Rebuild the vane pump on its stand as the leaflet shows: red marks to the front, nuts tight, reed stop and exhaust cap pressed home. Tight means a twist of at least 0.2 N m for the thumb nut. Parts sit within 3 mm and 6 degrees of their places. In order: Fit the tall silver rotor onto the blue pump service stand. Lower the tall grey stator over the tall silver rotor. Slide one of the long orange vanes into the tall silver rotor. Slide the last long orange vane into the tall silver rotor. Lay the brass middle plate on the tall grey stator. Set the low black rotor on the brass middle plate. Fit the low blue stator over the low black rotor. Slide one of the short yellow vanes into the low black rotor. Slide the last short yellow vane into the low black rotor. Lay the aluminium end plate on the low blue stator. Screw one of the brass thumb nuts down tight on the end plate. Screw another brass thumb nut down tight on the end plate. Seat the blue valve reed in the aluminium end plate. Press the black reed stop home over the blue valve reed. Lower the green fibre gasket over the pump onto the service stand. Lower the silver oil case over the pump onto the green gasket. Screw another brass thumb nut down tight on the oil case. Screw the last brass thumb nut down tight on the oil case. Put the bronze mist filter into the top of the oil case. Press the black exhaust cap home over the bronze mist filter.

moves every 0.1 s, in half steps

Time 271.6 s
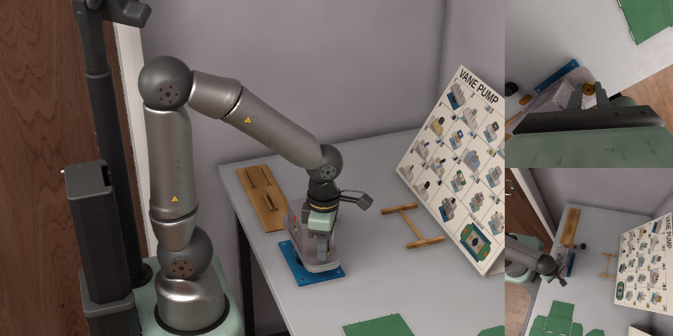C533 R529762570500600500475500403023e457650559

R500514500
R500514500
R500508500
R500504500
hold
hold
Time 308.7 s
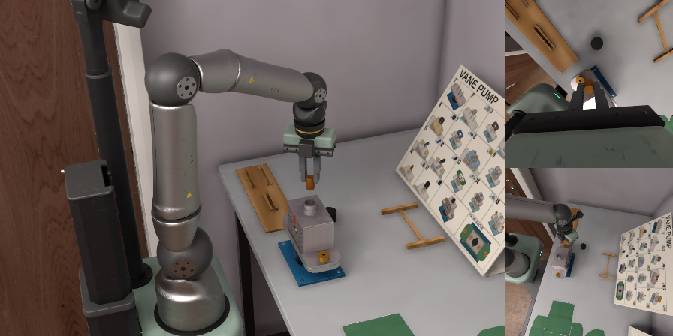C533 R526742613500600500596500472019e458650563

R496438436
R495444427
R494458431
R495476439
R498502454
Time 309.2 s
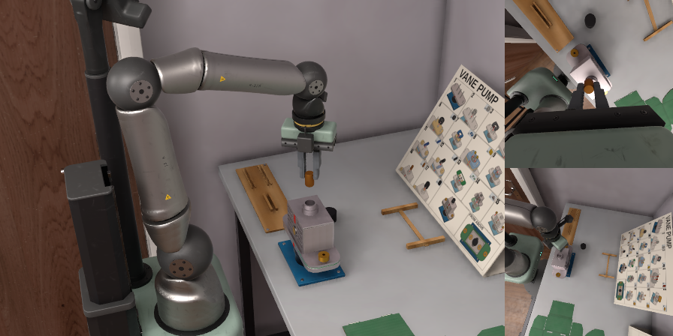C533 R524728595500600501596500472019e441651563

R499524469
R499530484
R499526494
R500516500
hold
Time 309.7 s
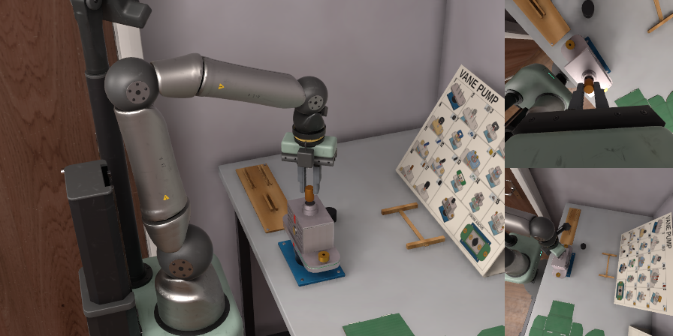C533 R524735591500600500596500472019e441651563

hold
hold
R500504500
R500508500
R502510500
R502512500
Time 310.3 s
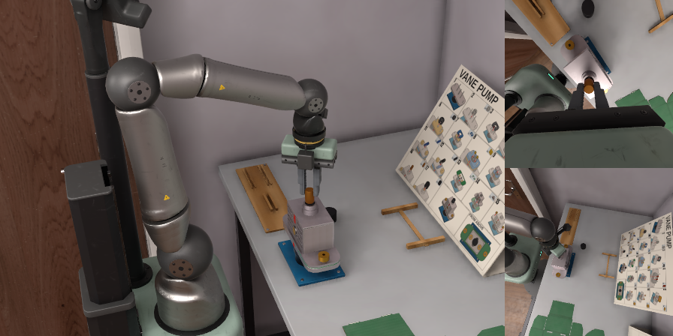C533 R524736591500600500596500472019e442651563

R500512500
R498512500
hold
hold
hold
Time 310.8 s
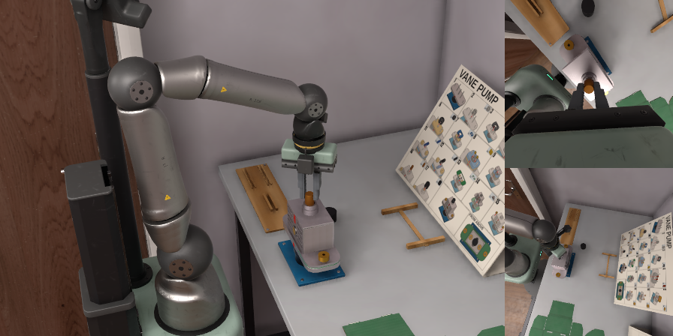C533 R524738591500600500596500472019e443651562

R502514500
R502526500
R500520500
R498506500500500500516
hold
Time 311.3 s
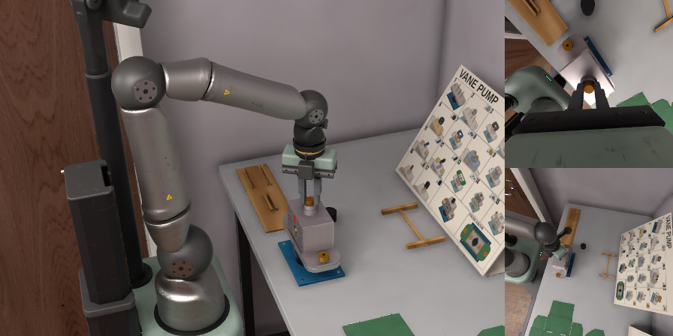C533 R524742591500600500596500472033e444651562

hold
hold
R500496500
R502482502
R503468507
R508470520
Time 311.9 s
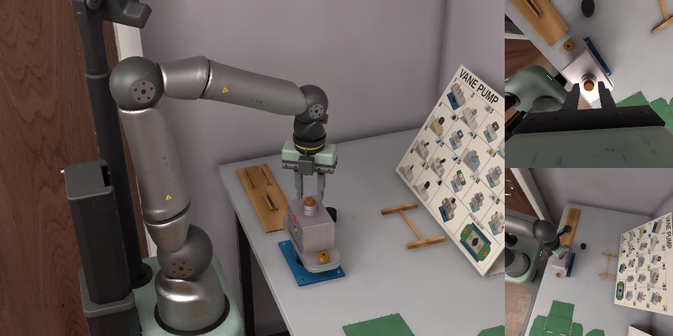C533 R524738592500600500596500472035e443651562

R514482538
R522504558
R527524571
R529542582
R531552584500500498518
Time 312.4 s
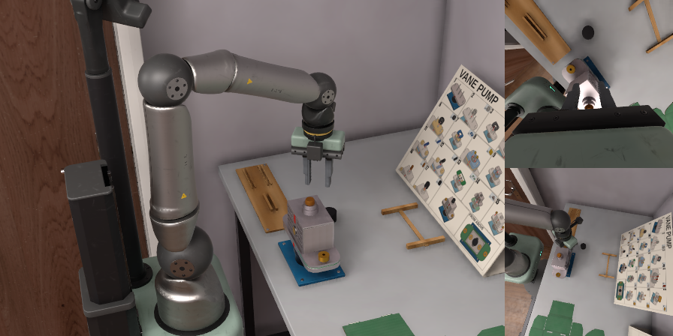C533 R530741608500600500596500472035e459650562

R530560580
R527566573
R521570562
R518572549
R513572534e574526518
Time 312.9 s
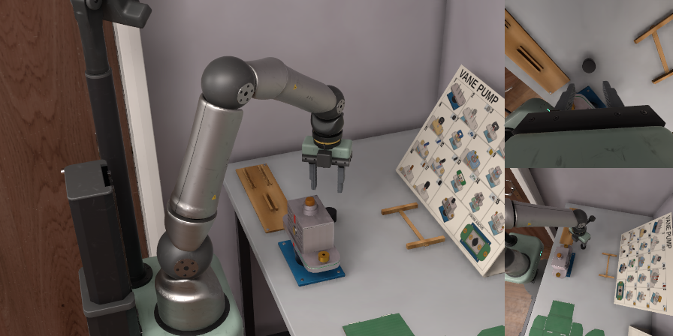C533 R537759627500600499596500472053e487655567

R509568523
R506554511502500500500
R501536506
R500518500
hold
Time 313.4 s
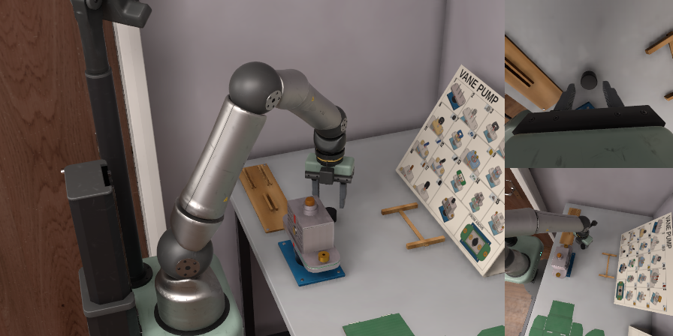C533 R538772630500600500596500472053e497660570

R500500500
hold
R500502500
R500512500
R502526500e504506517
R502530500
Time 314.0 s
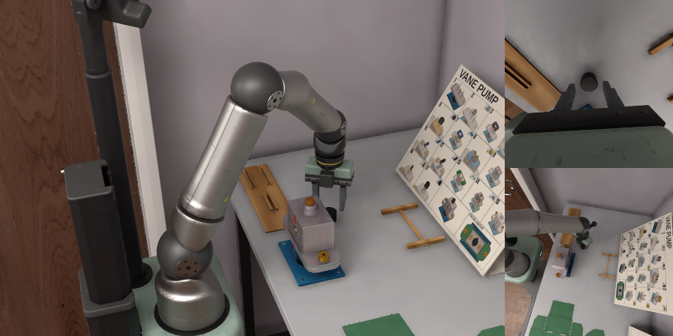C533 R539775630500600500596500472053e498660571

R500528502
R500524498e505504515
R500520500e499502516
hold
hold
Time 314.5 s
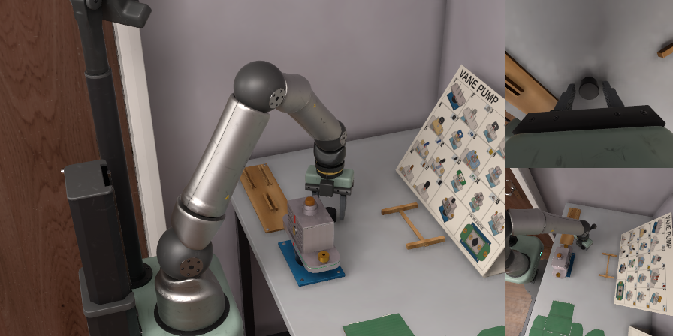C533 R538781630500600500596500472053e499662575

R500500498
R500500500500500500460
R500500500500500500460
R500500500500500500460
R500500500500500500490
